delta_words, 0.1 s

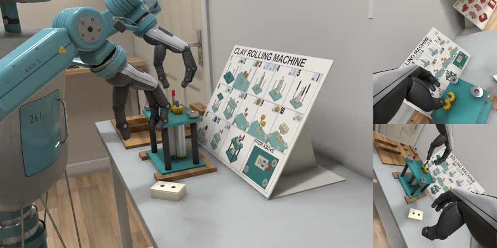R -103 222 723, 0 100 0, 75 0 66, 53, tips 15 13 124, 24 81 125, 6 81 125. L -40 182 947, 0 100 0, -100 0 3, 28, tips 15 -25 125, 24 -68 125, 6 -68 125. Base. Camera 393, -2 29 96, 100 8 0

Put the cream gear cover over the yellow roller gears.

R right 18 down 23 away 16 ccw 10t500500500i500500500m500500500 L left 3 up 11 away 47 cw 4t500500500i500500500m500501500 B500500500
